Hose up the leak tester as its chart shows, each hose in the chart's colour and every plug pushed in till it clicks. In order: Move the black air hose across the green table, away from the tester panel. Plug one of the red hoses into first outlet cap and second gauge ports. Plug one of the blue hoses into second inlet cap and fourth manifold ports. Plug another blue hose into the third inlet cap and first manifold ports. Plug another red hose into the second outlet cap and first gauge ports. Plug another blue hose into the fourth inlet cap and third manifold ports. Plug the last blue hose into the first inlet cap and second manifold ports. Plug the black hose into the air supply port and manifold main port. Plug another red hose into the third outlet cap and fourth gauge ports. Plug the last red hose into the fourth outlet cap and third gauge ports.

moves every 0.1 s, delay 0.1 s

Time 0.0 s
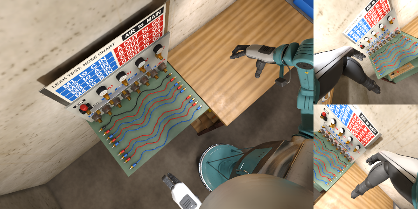C575 R583668339500600500427500569096t515488623i521606624m504606625e646674309 L521669228500600500573500431096t515512623i521394624m504394625e550682176

hold
Lm500502500
Li498500500m500519499
Li496500500m500544485
Li495500500m501556462
Li496500500m502544456
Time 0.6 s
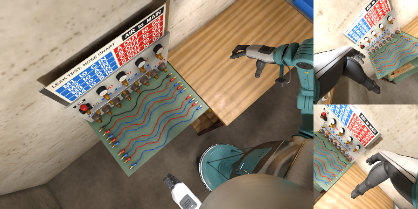C575 R583668339500600500427500569096t515488623i521606624m504606625e646674309 L521669228500600500573500431087t515512623i519395624m504425619e550682176

Lm502520467
hold
Lm500502493
Lm500500495
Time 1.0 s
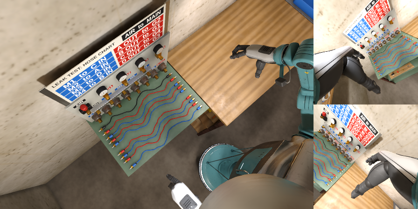C575 R583668339500600500427500569096t515488623i521606624m504606625e646674309 L521669228500600500573500431072t515512623i516395624m506456579e550682176

Rm500498500 Lm500500496
Ri498500500m500481499
Ri496500500m500456485
Ri495500500m501444462
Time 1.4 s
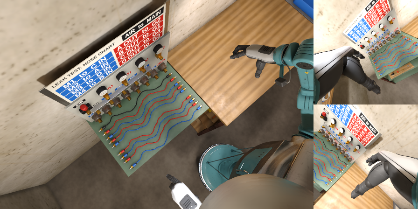C575 R583668339500600500427500569096t515488623i520606624m504596625e646674309 L521669228500600500573500431072t515512623i516395624m506456575e550682176

Ri496500500m502456455
Rm502479467
Rm501495485
Rm501498493
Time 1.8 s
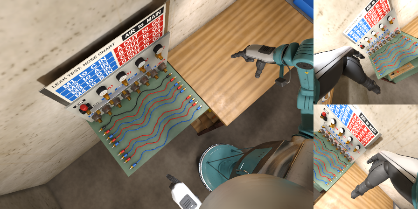C575 R583668339500600500427500569071t515488623i516605624m506544580e646674309 L521669228500600500573500431072t515512623i516395624m506456574e550682176

Rm500500495
R500498500e500498499 L500498500
R501492499e500492494 L501492499e501493499
R502484498e497484484 L502485498e502486499
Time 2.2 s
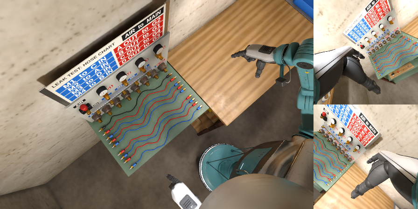C575 R583668339500600500427500569072t515488623i516605624m506543575e646674309 L521668228500600500573500431072t515512623i516395624m506456574e550681176

R504475495501500501500e498477479 L502479498e503480499
R507467492502500502500e502473481 L501474499e504476502
R510460490502500502500e508471485 L500470500e506473506
R510461491502500502500e509472490 L500472501e505474505
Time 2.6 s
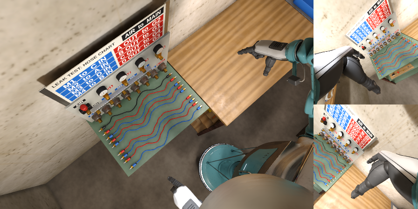C575 R586654335497600502427496569072t515488623i516605624m506544574e647661300 L521656227500600500573500431072t515512623i516395624m506456574e552670177

R508467493e508474493 L500477500500500501500e503478501
R506469494500500500500e507475494 L499479500e502479500
R505469494500500500500e507475493 L499478500e503477501
R506469494501500500500e506475493 L500477501e503477502
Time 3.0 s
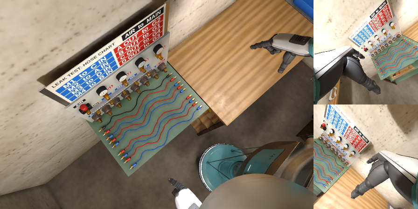C575 R589641333495600504427493568072t515488623i516605624m506544574e650653298 L521647227499600500573501431072t515512623i516395624m506456574e553662178

R506470494e506475494 L500478501e502478501
R505470494500500500500e506475495 L499478501e502478502
R504471495500500500500e506476495 L498478501e502477502
R504475496e504477496 L499482501500500499500e501480499
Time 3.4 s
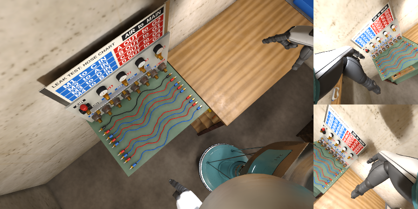C575 R592627330493600506427491568072t515488623i516605624m506544574e653639295 L521636227499600500573501431072t515512623i516395624m506456574e554650179

R503482497e503481500 L500488501e498485496
R501491498 L499495501
R500498500
hold
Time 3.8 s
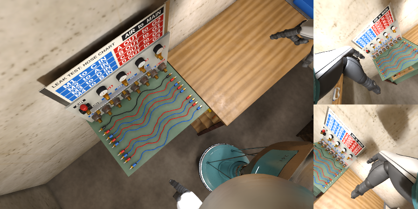C575 R593623329494600506427492568072t515488623i516605624m506544574e653634294 L521634228500600500573500431072t515512623i516395624m506456574e554646178

hold
hold
hold
R499500500
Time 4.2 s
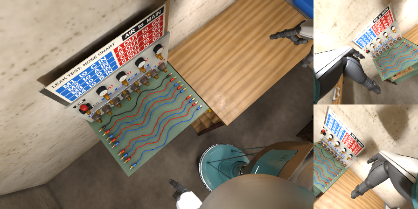C575 R593623329494600506427491568072t515488623i516605624m506544574e653634294 L521633228500600500573500431072t515512623i516395624m506456574e554646178

R496501500500500501500
R492502500498500503500e500502505
R488504499497500504500e500503508
R485506500495500505500e498504509
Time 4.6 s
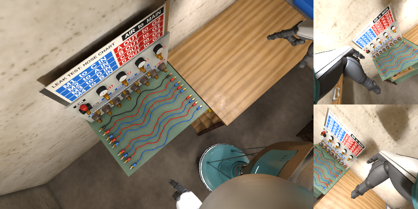C575 R590623329491600504428491568072t515488623i516605624m506544574e653634295 L521633228500600500573500431072t515512623i516395624m506456574e554646178

R480508499493500506500e497506510
R476509497492499508500e496507512
R473510495490499509500e496509513
R470511494487500511500
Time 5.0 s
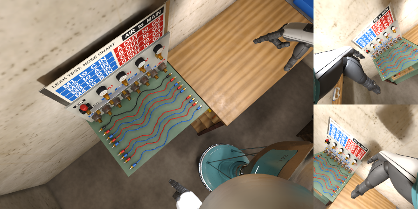C575 R581627327482598494428491569072t515488623i516605624m506544574e652637299 L521633228500600500573500431072t515512623i516395624m506456574e554646178

R468511492485500512500
R468511490482500512500
R468510487479500513500
R468508484476501514500
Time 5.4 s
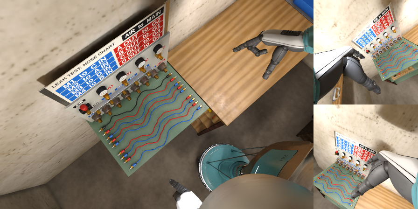C575 R567631322466589470429497571072t515488623i516605624m506544574e650642306 L521633228500600500573500431072t515512623i516395624m506456574e554646178

R470506484472501514500
R473504483469501513500
R476501482465501512500
R481497483462501512500
